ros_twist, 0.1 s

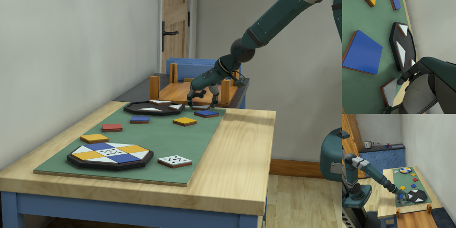R 571 -92 26, 20 -44 -87, 92 40 0, 35, tips 15 12 125, 15 81 125, 6 44 74. Camera -49 1632 408, 38 -90 -22, -92 -39 2

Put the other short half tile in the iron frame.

twist: {linear: {x: -0.002, y: 0.004, z: 0.048}, angular: {x: 0.38, y: -0.04, z: -0.43}}
gripper: {position: 0.033}
thumb: {thumb_x: 0.005, thumb_y: 0.023, thumb_z: 0.000}
index: {index_x: 0.005, index_y: -0.024, index_z: 0.000}
middle: {middle_x: 0.000, middle_y: 0.000, middle_z: 0.000}
